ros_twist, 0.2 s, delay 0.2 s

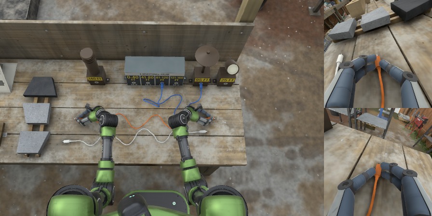R 574 -302 22, 1 -87 -50, -92 -20 33, 11, tips 0 -14 144, 12 14 146, -12 14 146. L 568 400 22, -1 87 -50, 93 -18 -33, 6, tips 0 11 143, 12 -12 145, -12 -12 145. Base. Camera 64 -35 1485, 36 -1 -93, 0 -100 1

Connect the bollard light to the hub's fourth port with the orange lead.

right_twist: {linear: {x: 0.000, y: 0.000, z: 0.000}, angular: {x: 0.00, y: 0.00, z: 0.00}}
right_gripper: {position: 0.015}
right_thumb: {thumb_x: 0.000, thumb_y: 0.000, thumb_z: 0.000}
right_index: {index_x: 0.000, index_y: 0.000, index_z: 0.000}
right_middle: {middle_x: 0.000, middle_y: 0.000, middle_z: 0.000}
left_twist: {linear: {x: 0.000, y: 0.000, z: 0.000}, angular: {x: 0.00, y: 0.00, z: 0.00}}
left_gripper: {position: 0.017}
left_thumb: {thumb_x: 0.000, thumb_y: 0.007, thumb_z: 0.001}
left_index: {index_x: 0.000, index_y: 0.000, index_z: 0.000}
left_middle: {middle_x: 0.000, middle_y: 0.000, middle_z: 0.000}
cmd_vel: {linear: {x: 0.000, y: 0.000}, angular: {z: 0.00}}
